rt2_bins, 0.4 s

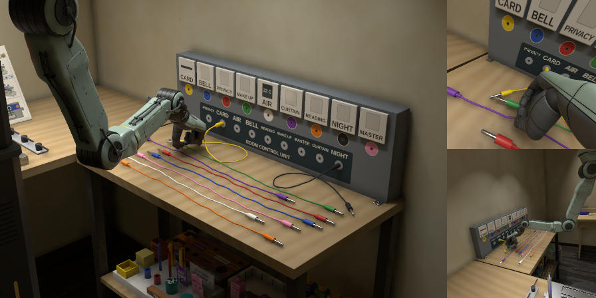R 645 268 811, -2 28 -96, 100 7 0, 0, tips 23 45 128, 25 63 130, 9 52 79, -13 49 71. Camera -502 -1263 1620, 60 70 -39, 76 -66 0

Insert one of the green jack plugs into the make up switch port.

0 128 128 141 128 128 128 255 128 128 128 128 128 128 128 129 127 128 129 126
